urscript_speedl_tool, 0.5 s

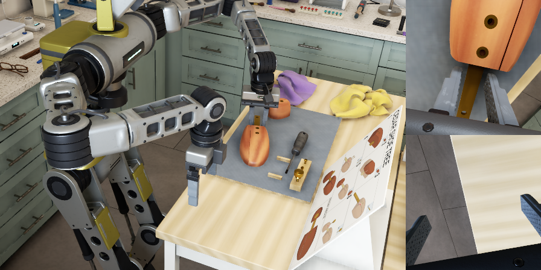R 30 716 895, 0 100 0, 35 0 94, 110. L 205 827 1346, 0 100 0, -99 0 11, 29. Base. Camera 876, 2 55 84, 100 -4 0

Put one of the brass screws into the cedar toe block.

speedl(in_tool([0.000, 0.000, 0.000, 0.00, 0.00, 0.00]), a=5) # right
rq_move(0) # right
speedl(in_tool([0.004, -0.001, -0.037, 0.00, 0.00, -0.02]), a=5) # left
rq_move(181) # left
set_base([0.000, 0.000, 0.000])
